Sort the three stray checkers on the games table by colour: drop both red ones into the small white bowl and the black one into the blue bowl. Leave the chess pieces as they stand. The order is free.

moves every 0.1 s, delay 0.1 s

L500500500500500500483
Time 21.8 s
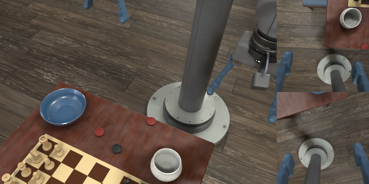C550 R477622432500600500417500556124e444561508 L559622343500600500417500555124e635572374

L496504503
L490511507500501500466
L482521513500502500500
L474530518500503500478
L467538523500504500500
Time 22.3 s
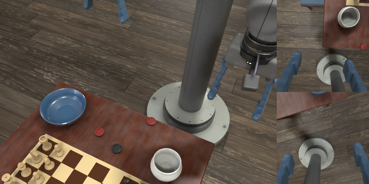C550 R477622432500600500417500556124e444561508 L556626345500600500417500556085e634574374

L462544527500505500482
L459548528500506500500
L458550529500507500500
L457551530500507501500
L457551530500508501500
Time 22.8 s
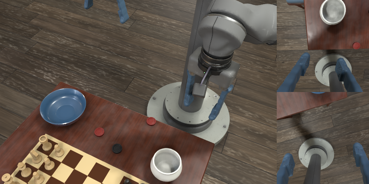C550 R477622432500600500417500556124e444561508 L541643356501600501422500562056e623583374

L457551530499508501500e464535513
L458551529499508501500
L458551530499507501500
L459552529500506501500
L463549526500505500500
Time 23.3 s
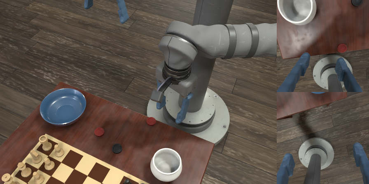C550 R477622432500600500417500556124e444561508 L524664368501600500429500570056e608596380

L469545522500505500500
L476536517499504501500
L484528512
L491518506
L496510503
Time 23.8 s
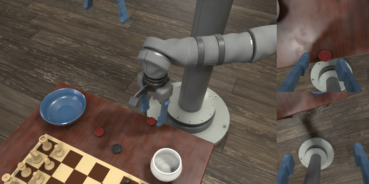C550 R477622432500600500417500556124e444561508 L513679375501600500433500574056e596605387

hold
hold
hold
L500501500
L500508500
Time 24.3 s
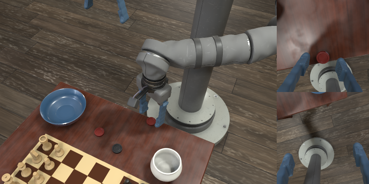C550 R477622432500600500417500556124e444561508 L513681376500600500433500574056e595606388

L499515500
L499519500
L500519500
L500514500
L500510500
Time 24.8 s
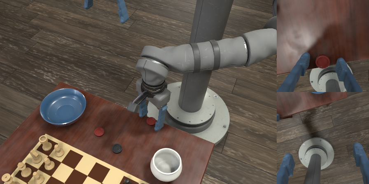C550 R477622432500600500417500556124e444561508 L512686376500600500433500574056e594608389

hold
hold
hold
L500504500500500500490
L500504500500500500490
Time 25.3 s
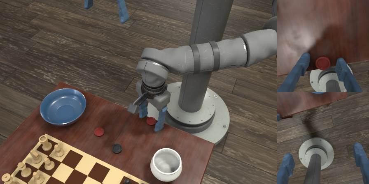C550 R477622432500600500417500556124e444561508 L513687376500600500433500574056e594609390

L500504500500500500490
hold
L500504500500500500490
L500504500500500500490
L500504500500500500490
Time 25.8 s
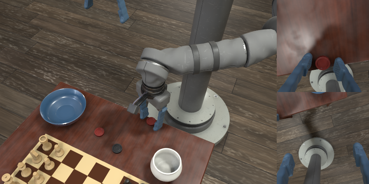C550 R477622432500600500417500556124e444561508 L512687376500600500433500574046e594609390

L500504500500500500490
L500504500500500500460
hold
L500500500
hold
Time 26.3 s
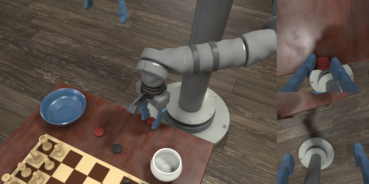C550 R477622432500600500417500556124e444561508 L512688376500600500433500574029e593609390

hold
hold
hold
L500493498
L501484496499500501500
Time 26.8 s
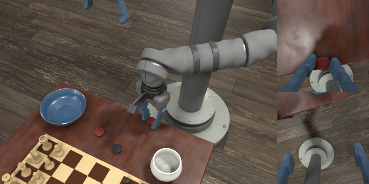C550 R477622432500600500417500556124e444561508 L512688376500600500433500574029e594609390

L502473488498500502500
L504466480498500502500
L507464467497500503500
L509465455497500504500
L511469446496500505500
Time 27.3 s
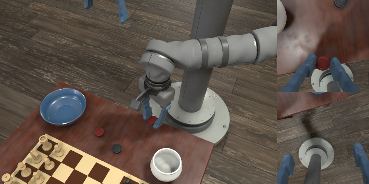C550 R477622432500600500417500556124e444561508 L514677369497600497433500574029e597605386

L513474440495500505500
L514481437494500505500
L513486437495500505500
L513494442495500504500
L511499451496500504500
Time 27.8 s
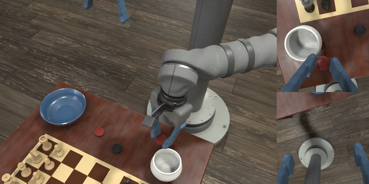C550 R477622432500600500417500556124e444561508 L518668345490599492433500574029e602599382

L508505464
L505508476497500502500
hold
L501505494
L501502498
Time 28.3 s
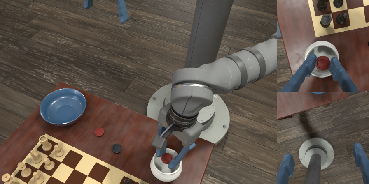C550 R477622432500600500417500556124e444561508 L521670333487599488433500574029e601599382

hold
hold
hold
L500500500500500500527
hold
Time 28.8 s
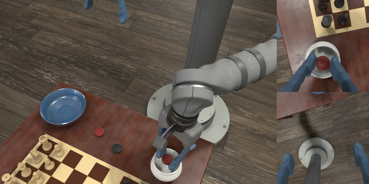C550 R477622432500600500417500556124e444561508 L521670333487598488433500574029e602599382

hold
hold
hold
hold
L499499501
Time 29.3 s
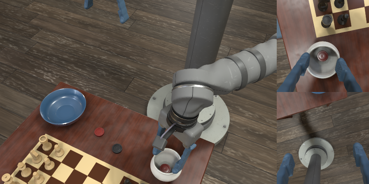C550 R477622432500600500417500556124e444561508 L521670333487598488433500574056e602599382

L494494503
L487489508499501501500
L475488515498501503500
L465491521497501504500
L455497527496502505500
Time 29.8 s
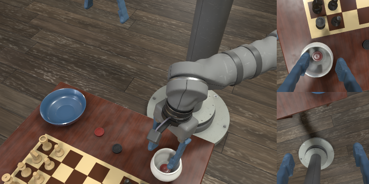C550 R477622432500600500417500556124e444561508 L517667336485598487433500575056e601598382

L448502531495503506500
L445506533495503507500
L443509534494503507500
L443511534494503508500e471508517
L444514534494503508500
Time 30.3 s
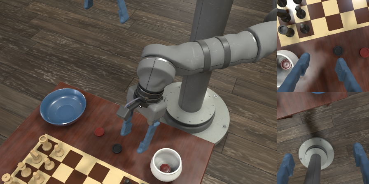C550 R477622432500600500417500556124e444561508 L496668348477596481436500577056e591601387

L445516534494503508500
L446518533494503507500
L452519530495502506500
L460518525496502505500
L472516517497501504500
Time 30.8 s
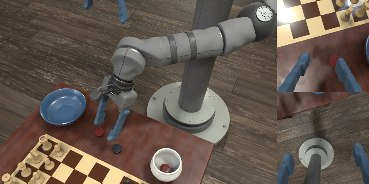C550 R477622432500600500417500556124e444561508 L475675361468591475439500579056e578604396

L482514511
L490510506
hold
hold
hold
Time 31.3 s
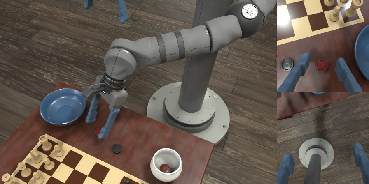C550 R477622432500600500417500556124e444561508 L469679364465590474439500579056e571606402

hold
L500508500
L500515500
L499519501
L499518501
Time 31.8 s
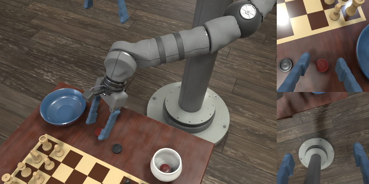C550 R477622432500600500417500556124e444561508 L469682365465590474439500579056e571607403

L500514500
L500510500
hold
hold
hold
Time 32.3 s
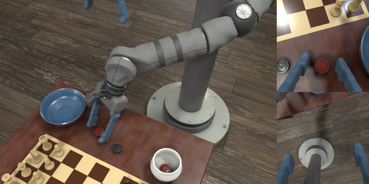C550 R477622432500600500417500556124e444561508 L469686365465590474439500579056e569608405

L500503500500500500490
L500503500500500500490
L500503500500500500490
hold
L500503500500500500460
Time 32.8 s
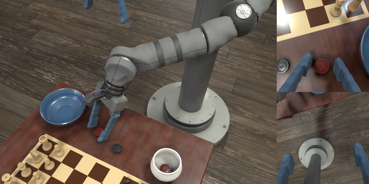C550 R477622432500600500417500556124e444561508 L469686365465590474439500579046e569608405

L500503500500500500490
L500503500500500500490
L500503499500500500490
hold
L500503499500500500464
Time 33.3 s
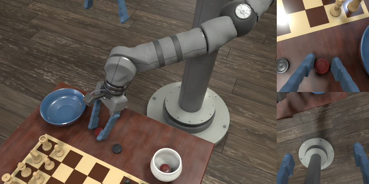C550 R477622432500600500417500556124e444561508 L469686365466590474439500579036e569608406

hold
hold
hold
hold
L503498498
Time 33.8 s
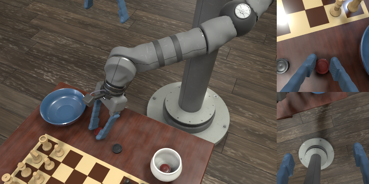C550 R477622432500600500417500556124e444561508 L469686365465590474439500579028e569608406

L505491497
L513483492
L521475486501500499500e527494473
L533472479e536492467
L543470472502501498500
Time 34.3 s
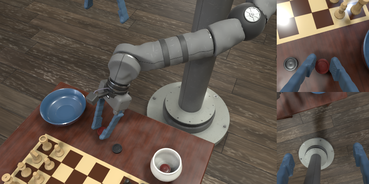C550 R477622432500600500417500556124e444561508 L473681362466590473439500579030e573608401

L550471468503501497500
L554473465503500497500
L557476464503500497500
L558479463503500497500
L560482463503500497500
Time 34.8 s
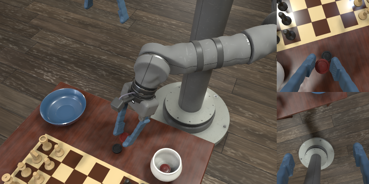C550 R477622432500600500417500556124e444561508 L493671349468592476439500580031e591605388

L560486462502500496500
L556491464502500497500
L549498468
L538504476501500498500e526496493
L526509484
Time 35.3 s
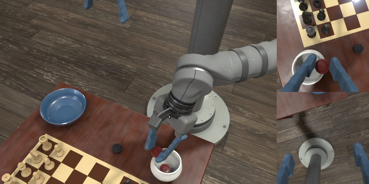C550 R477622432500600500417500556124e444561508 L514667335472594479440500580029e609602382

L515509491
L508507495
hold
L501501499
hold
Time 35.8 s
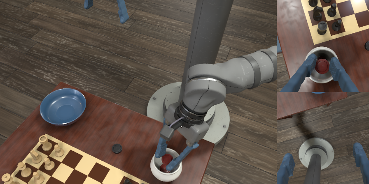C550 R477622432500600500417500556124e444561508 L520669332473594479440500580028e613602381

hold
R501506491499499500483 L500500500501500500527
R502513480497498501466 L500498500
R503522466495497502500 L503490501501499499500
R504528455493496503460 L507480502502498498500
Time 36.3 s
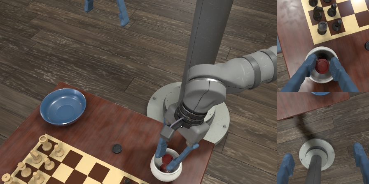C550 R478624428500600499416500555124e444562507 L520669332473594479439500580034e613602381

R505534446491495504460 L516467504503496497500
R506538439489493505460 L525459506505493495500
R506541435487492506473 L533451510507491494500
R507542434486491506500 L540447512509489492500
R507542433484491506500 L545446513510488491500
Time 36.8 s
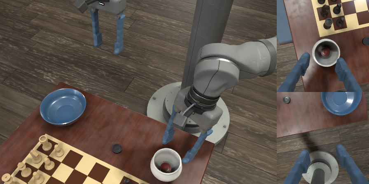C550 R479638407495599487412502547056e451574494 L528655334479596483433499575055e618596378

R507543433484491507500 L548446514511487490500
R506543433483491507500 L550446515511487490500
R506543433484490507500 L551447515511488490500
R506543434484490507500 L548452514510489491500
R506543434484491507500 L544457512508491492540
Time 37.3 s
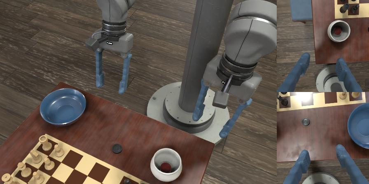C550 R482655380490594467407503536056e462589482 L547634339493599493422499562055e627582374

R506544435485492506500 L536466510506493494540
R506544437486492506500 L528473508505495496540
R505541444488493505500 L518483505504497497540
R504536454490494505500 L509491503502499498540
R503529467492496504500 L503497502501500499528
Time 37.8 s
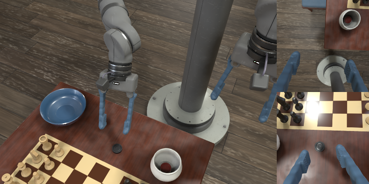C550 R484672356489587451403501525056e479600471 L559622343499600499417500555095e635572374

R502522478
R501514487
hold
hold
R500500499499500500500 L500500500
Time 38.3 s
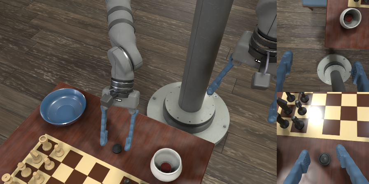C550 R485679349488583446403500522056e491603465 L559622343500600500417500556124e636571374

hold
hold
hold
hold
R500508500
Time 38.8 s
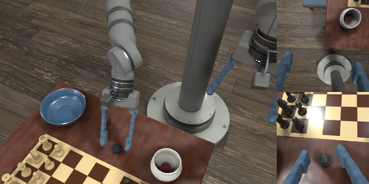C550 R485679349488583446403500522056e490604465 L559622343500600500417500556124e636571374

R500516499
R500520499
R500519500
R500513500
R500509500
